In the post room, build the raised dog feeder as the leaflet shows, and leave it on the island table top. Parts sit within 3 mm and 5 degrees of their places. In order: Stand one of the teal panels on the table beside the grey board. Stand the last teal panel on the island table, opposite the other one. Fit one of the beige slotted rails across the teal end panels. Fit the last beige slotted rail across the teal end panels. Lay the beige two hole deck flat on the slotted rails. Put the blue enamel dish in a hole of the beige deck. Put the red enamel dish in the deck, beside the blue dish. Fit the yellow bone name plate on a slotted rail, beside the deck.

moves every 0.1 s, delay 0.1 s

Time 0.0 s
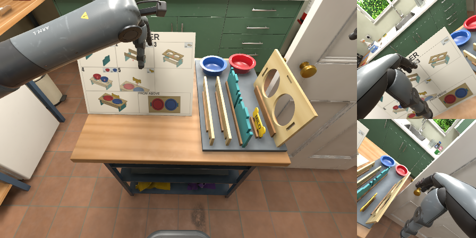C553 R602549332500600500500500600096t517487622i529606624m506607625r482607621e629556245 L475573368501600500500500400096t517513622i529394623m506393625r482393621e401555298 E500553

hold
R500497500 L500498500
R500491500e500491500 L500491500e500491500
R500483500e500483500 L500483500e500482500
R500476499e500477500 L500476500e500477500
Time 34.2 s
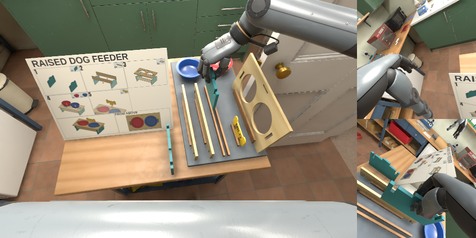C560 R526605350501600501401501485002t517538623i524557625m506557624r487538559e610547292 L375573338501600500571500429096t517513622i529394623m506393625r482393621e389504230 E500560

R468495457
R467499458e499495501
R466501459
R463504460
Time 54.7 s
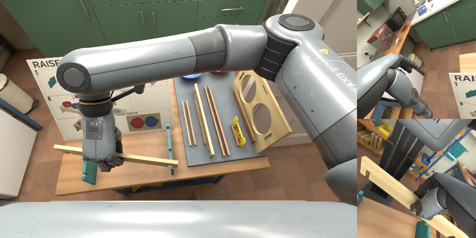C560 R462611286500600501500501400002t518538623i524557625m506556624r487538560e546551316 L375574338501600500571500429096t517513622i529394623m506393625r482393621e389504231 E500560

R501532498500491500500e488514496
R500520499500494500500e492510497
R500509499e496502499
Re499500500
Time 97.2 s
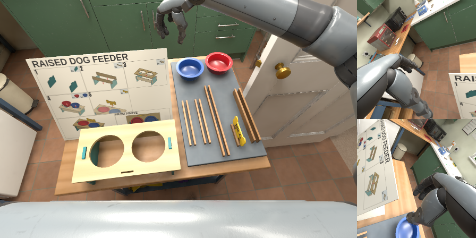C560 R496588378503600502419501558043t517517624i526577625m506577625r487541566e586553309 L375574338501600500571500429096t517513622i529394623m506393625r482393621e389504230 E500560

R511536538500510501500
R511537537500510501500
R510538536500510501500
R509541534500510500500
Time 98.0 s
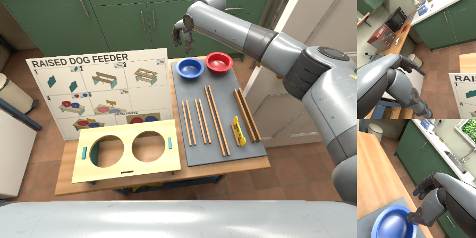C560 R505621408500600500439500579043t517517624i526577625m506577625r487541566e569565312 L375574338501600500571500429096t517513622i529394623m506393625r482393621e389504230 E500560

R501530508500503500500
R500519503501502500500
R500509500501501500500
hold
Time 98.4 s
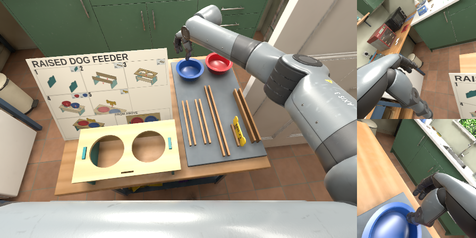C560 R506633411500600500443500582043t517517624i526577625m506577625r487541566e560569312 L375574338501600500571500429096t517513622i529394623m506393625r482393621e389504230 E500560

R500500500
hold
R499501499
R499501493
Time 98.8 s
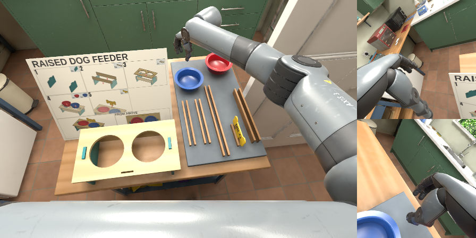C560 R505633411500600501443500582043t517517624i526577625m506577625r487541566e560569312 L375574338501600500571500429096t517513622i529394623m506393625r482393621e389504230 E500560

R499501485
R498501476
R498500472499500500500
R498501475
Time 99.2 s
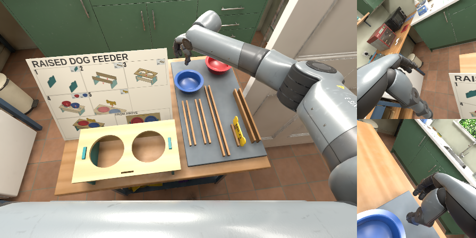C560 R505633403500600501443500582043t517517624i526577625m506577625r487541566e568572310 L375574338501600500571500429096t517513622i529394623m506393625r482393621e389504230 E500560

R498501483
R499501491
hold
hold
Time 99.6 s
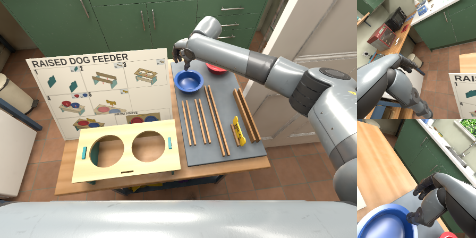C560 R504633397500600500443500582043t517517624i526577625m506577625r487541566e575574308 L375574338501600500571500429096t517513622i529394623m506393625r482393621e389504230 E500560

hold
R499499494
R499498488e510498498
R500498486
R499498488
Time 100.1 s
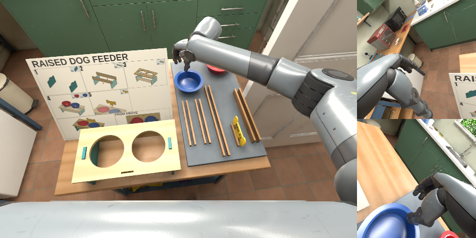C560 R504633394500600500443500582043t517517624i526577625m506577625r487541566e577573307 L375574338501600500571500429096t517513622i529394623m506393625r482393621e389504230 E500560

R499500493
hold
R500500500
hold
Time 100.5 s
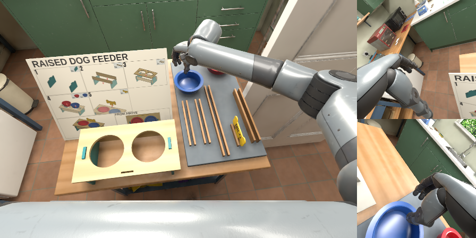C560 R504633391500600500443500582043t517517624i526577625m506577625r487541566e580574306 L375574338501600500571500429096t517513622i529394623m506393625r482393621e389504230 E500560

Rt500504500i500497500m500497500
R501505500t500506500i500495500m500495500
R500510500i500495500m500495500
R500516500t500505500i500495500m500495500
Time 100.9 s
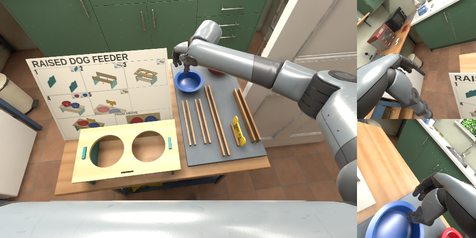C560 R504634391500600500443500582036t517521624i526574625m506574625r487541566e580574306 L375574338501600500571500429096t517513622i529394623m506393625r482393621e389504230 E500560

R500518500t500504500i500495500m500495500
R500516500t500504500i500495500m500495500
R500511500t500504500i499495500m500495500
Rt500504500i499495500m500495500
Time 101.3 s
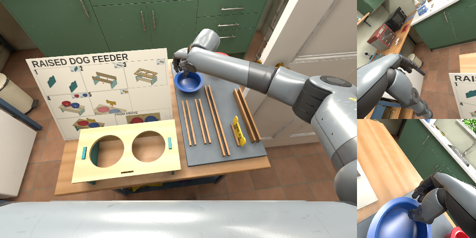C560 R504641391500600500443500582025t517526624i525568625m506568625r487541566e578577306 L375574338501600500571500429096t517513622i529394623m506393625r482393621e389504230 E500560

R500502499t500504500i499495500m500495500
Rt500505500i499494500m500495500
Rt500505500i499494500m500495500
Rt500505500i499494500m500495500
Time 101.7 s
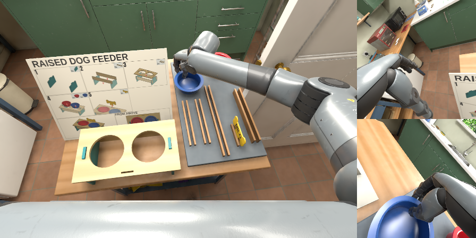C560 R504642391500600500443500582014t517531624i525561625m506562625r487541566e578578305 L375574338501600500571500429096t517513622i529394623m506393625r482393621e389504230 E500560

Rt500505500i499494500m500494500
Rt500505500i500499500m500494500
Rt500500499i500500499m500494499
Rt501510497i499492498m500496498
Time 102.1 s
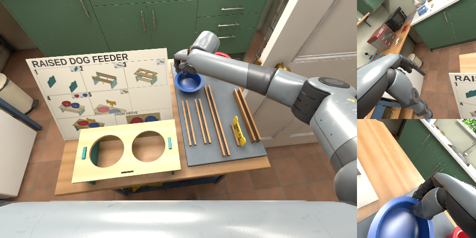C560 R504642391500600500443500582006t517534624i524558626m506555625r487541566e578578305 L375574338501600500571500429096t517513622i529394623m506393625r482393621e389504230 E500560

Rt503528488i499482493m500489493r500500498
Rt506542476i498475488m500483488r500500497
Rt508544473i498473486m500481488
R499500500500500500500t509541475r500500497
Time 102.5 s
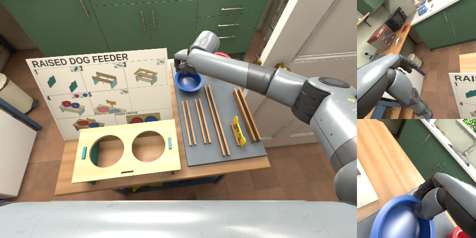C560 R504642391501600500443501582000t515539622i524554624m506552623r487541564e578578306 L375574338501600500571500429096t517513622i529394623m506393625r482393621e389504230 E500560

Rr500500497
Rt511540475r500497496
R500501501i498476487
hold
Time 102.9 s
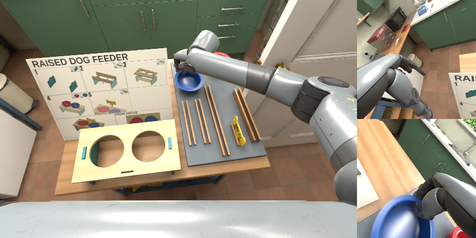C560 R504642391501600499443501582000t515540622i524554624m506552623r487539560e577577306 L375574338501600500571500429096t517513622i529394623m506393625r482393621e389504230 E500560

Rt510540475
hold
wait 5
R500492500
R500483500
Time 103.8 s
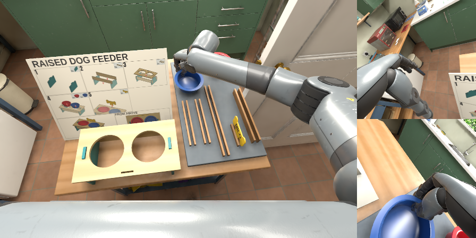C560 R504641391501600499443501582000t516540622i524554624m506552623r487538559e577577306 L375574338501600500571500429096t517513622i529394623m506393625r482393621e389504230 E500560

R500474501
R500466500
R500455498500501500500e510480504
R500448496e511475505
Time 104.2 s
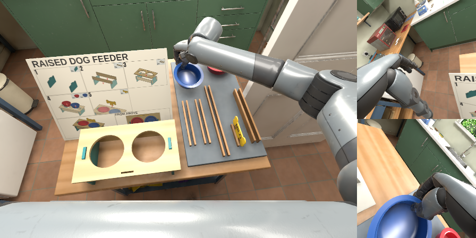C560 R504629391500600500443500582000t516539622i524553624m506552623r487538559e580574306 L375574338501600500571500429096t517513622i529394623m506393625r482393621e389504230 E500560

R499445494500501500500
R498445492
R497445489500502500500
R496447484
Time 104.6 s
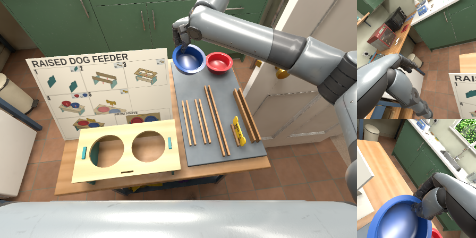C560 R503605388500600500445500583000t516539622i524553624m506552623r487538559e585564308 L375574338501600500571500429096t517513622i529394623m506393625r482393621e389504230 E500560

R494450477
R492455470499501500500
R490467460e510485497
R488479452e510490496
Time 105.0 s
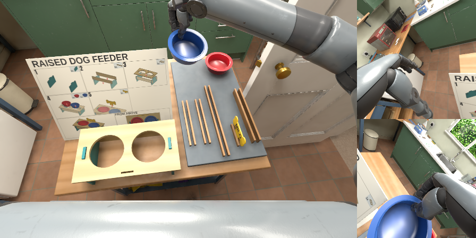C560 R500585377499600501447499584000t516539622i524553624m506552623r487538559e588556308 L375574338501600500571500429096t517513622i529394623m506393625r482393621e389504230 E500560

R487494449499501499500e509499495
R485504448e506504496
R480510448e501505499
R476511451500500500500
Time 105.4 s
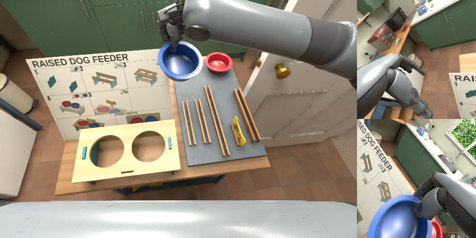C560 R494583355500600501447499585000t516539622i524553624m506552623r487538559e592555306 L375574338501600500571500429096t517513622i529394623m506393625r482393621e389504230 E500560

R471511454
R467512456
R463513460
R460513465
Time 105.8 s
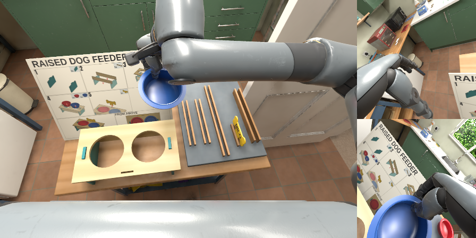C560 R481588335500600501447499585000t516539622i524553624m506552623r487538559e587558308 L375574338501600500571500429096t517513622i529394623m506393625r482393621e389504230 E500560

R456513469
R454513473
R453513475e451503508
R452515477e449503504
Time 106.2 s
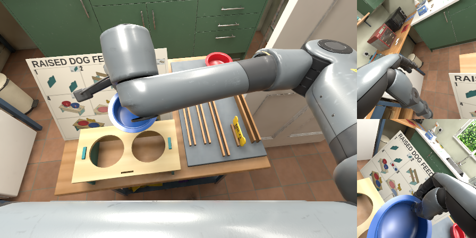C560 R462594322500600501447499585000t516539622i524553624m506552623r487538559e568562313 L375574338501600500571500429096t517513622i529394623m506393625r482393621e389504230 E500560

R453519479500501501500e451504500
R456524480500502501500
R464528483500502501500
R474530487500503501500
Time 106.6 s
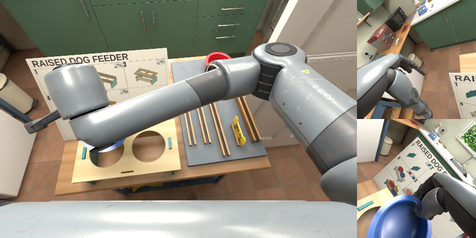C560 R443603313500600501449499586000t516539622i524553624m506552623r487538559e547563314 L375574338501600500571500429096t517513622i529394623m506393625r482393621e389504230 E500560

R486526493
R494519498500502500500
R499510500
hold
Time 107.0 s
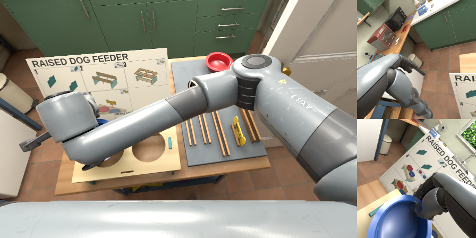C560 R437613310500600502452498588000t516539622i524553624m506552623r487538559e539568311 L375574338501600500571500429096t517513622i529394623m506393625r482393621e389504230 E500560

hold
hold
R500506501498500499500
R500513501497500497500
R500518500496500495500
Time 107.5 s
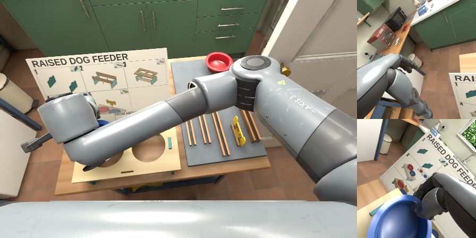C560 R437614310500600501452499588000t516539622i524553624m506552623r487538559e538569310 L375574338501600500571500429096t517513622i529394623m506393625r482393621e389504230 E500560

R499520500496501495500e493502497
R499521500
R500520500499500498500
R501516500
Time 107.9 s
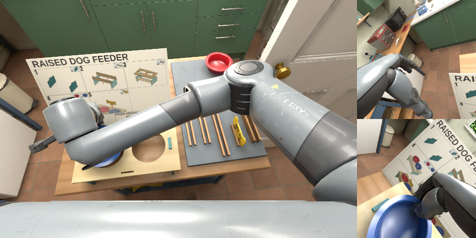C560 R437623310506600496453506588000t516539622i524553624m506552623r487538559e536571309 L375574338501600500571500429096t517513622i529394623m506393625r482393621e389504230 E500560

R500510500
R500507501
R500505500
R500503500
